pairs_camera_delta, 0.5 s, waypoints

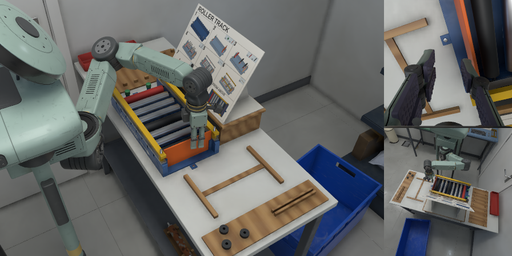R 12 38 1329, -2 72 69, -23 -67 70, 35. Base. Camera 1076, 1 -73 -68

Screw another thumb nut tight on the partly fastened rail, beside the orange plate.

position x=+89 y=+140 z=-114 rotation rx=+0.0 ry=-19.4 rz=-18.8 | base forward=+0 left=+0 turn_left=+0.0
